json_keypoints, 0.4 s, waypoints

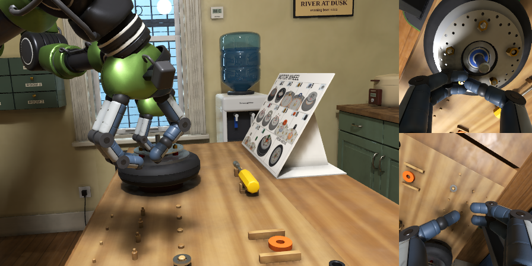R 445 -381 169, 0 0 -100, -85 -52 0, 16, tips 0 -17 130, 12 16 131, -12 16 131. L 449 -51 104, -1 0 -100, 85 52 -1, 0, tips 0 7 127, 12 -5 129, -12 -4 128. Base. Camera 486 -801 284, 7 98 -18, 100 -8 -4
{"right": {"points": [445.6, -381.4, 288.9, 460.5, -372.1, 168.8, 430.0, -390.8, 168.9], "thumb": [0.0, -17.2, 129.6], "index": [11.5, 15.6, 130.6], "middle": [-11.5, 15.7, 130.8]}, "left": {"points": [450.8, -50.7, 224.4, 457.7, -45.4, 104.3, 440.7, -55.8, 104.5], "thumb": [0.0, 6.7, 127.0], "index": [11.5, -5.1, 128.7], "middle": [-11.5, -4.4, 128.4]}, "base": [0.0, 0.0, 0.000]}

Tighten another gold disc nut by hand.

{"right": {"points": [445.1, -381.3, 288.9, 460.0, -371.9, 168.8, 428.9, -391.1, 169.0], "thumb": [0.0, -16.7, 129.9], "index": [11.5, 15.5, 130.7], "middle": [-11.5, 16.0, 130.9]}, "left": {"points": [447.3, -54.2, 224.4, 455.9, -58.7, 104.4, 437.8, -50.2, 104.4], "thumb": [0.0, 2.0, 124.6], "index": [11.5, -2.4, 127.8], "middle": [-11.5, -2.9, 127.8]}, "base": [-0.1, 0.1, 0.000]}
